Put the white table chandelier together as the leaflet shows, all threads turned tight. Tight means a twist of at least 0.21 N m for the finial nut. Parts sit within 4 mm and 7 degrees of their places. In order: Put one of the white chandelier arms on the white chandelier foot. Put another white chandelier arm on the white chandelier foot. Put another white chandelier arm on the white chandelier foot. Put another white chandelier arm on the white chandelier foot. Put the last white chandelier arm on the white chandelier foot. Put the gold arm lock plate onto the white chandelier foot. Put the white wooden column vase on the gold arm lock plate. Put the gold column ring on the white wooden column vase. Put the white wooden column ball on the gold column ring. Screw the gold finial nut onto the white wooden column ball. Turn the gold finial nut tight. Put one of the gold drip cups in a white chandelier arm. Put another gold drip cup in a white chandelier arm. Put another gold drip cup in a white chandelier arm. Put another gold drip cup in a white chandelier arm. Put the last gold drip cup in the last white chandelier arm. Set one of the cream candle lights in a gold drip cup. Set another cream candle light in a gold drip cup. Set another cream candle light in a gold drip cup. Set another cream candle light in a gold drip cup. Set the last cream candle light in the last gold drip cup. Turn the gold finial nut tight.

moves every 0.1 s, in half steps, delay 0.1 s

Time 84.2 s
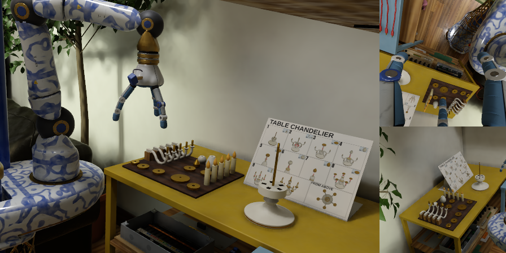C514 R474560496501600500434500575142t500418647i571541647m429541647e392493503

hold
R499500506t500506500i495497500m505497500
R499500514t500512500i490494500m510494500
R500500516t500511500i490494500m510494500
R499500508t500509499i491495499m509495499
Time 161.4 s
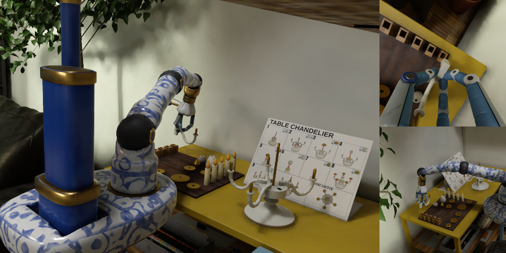C514 R502612670482597519566498576007t500482647i507506643m493505643e487543582

R581480438497504500500
R585478436497504500500i496490495m503491496
R586480435496504498500
R583480434496504498500
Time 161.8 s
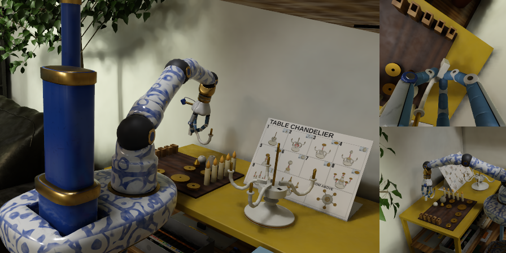C514 R522608655483597517568499573008t500482647i507506643m493505643e493533574

R583480434497504500500i497489496m502491497
R584480432497504500500
R581480431496504498500
R578480428496506498500
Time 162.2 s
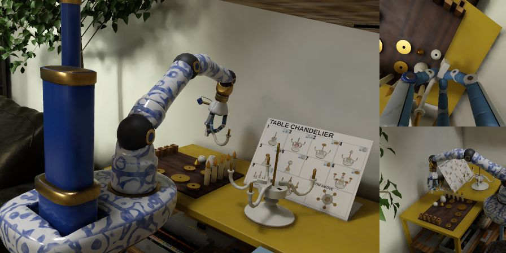C514 R538604642484597517570499571008t500482647i507506644m493505643e501528567

R576478425
R573480422497504500500i498489496m501491497
R569480420496504498500
R565478418496506498500
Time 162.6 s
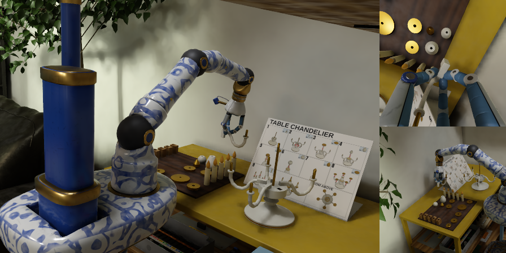C514 R555600625485598515573500569008t500482647i507506644m493505643e507524559

R562476415i499490497
R560478412497504500500
R556478410496506498500
R552478408496506498500m500491498
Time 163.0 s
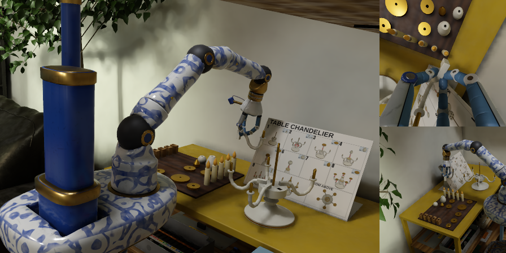C514 R568595606487598514575501566008t500482647i507506644m493505643e511519550

R549478405497504500500
R545478404497504500500
R541478402496506498500e505484468
R535478401496506498500
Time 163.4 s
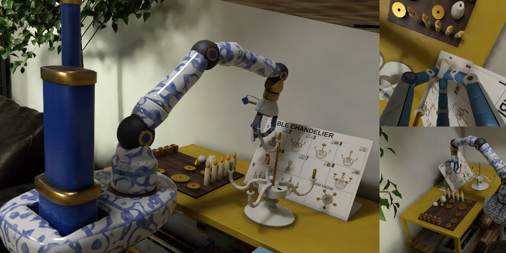C514 R579590586488598513578501563008t500482647i507506644m493505643e514515542

R531478399497504500500
R527478398496504501500
R524478397494506499500
R522478397
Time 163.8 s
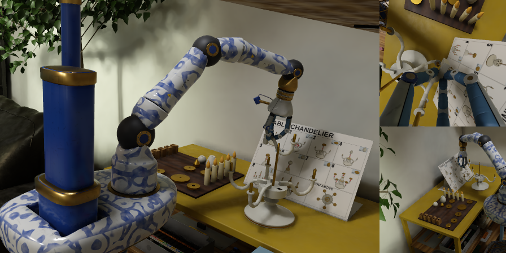C514 R585586563489599511580502560008t500482647i507506644m493505643e515512534

R516478396497504500500i500491497m500492498
R512478395497506500500
R509480394497506500500
R509488394497504500500
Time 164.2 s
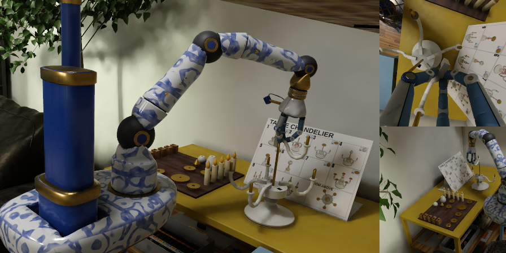C514 R589581540490599511582503557008t500482647i507506644m493505643e514509525

R509500394494504499500t500517491i499490497m500491497
R507524401494506499500
R506552415497508500500
R505576437497506500500i498489496m501491497
